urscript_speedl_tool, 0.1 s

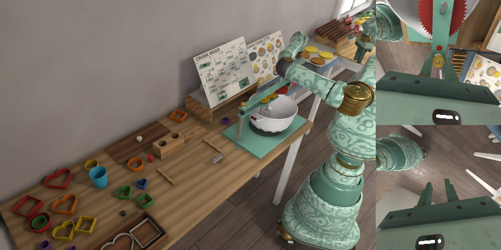R 1001 825 1568, -1 100 -1, 3 2 100, 31. L 580 862 1453, 0 100 0, -55 0 83, 27. Base. Camera 1943, 0 65 76, 100 0 0

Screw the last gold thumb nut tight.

speedl(in_tool([0.000, 0.000, 0.000, 0.00, 0.00, 0.00]), a=5) # right
rq_move(184) # right
speedl(in_tool([-0.007, 0.002, 0.001, 0.00, -0.01, 2.00]), a=5) # left
rq_move(254) # left
set_base([0.000, 0.000, 0.00])
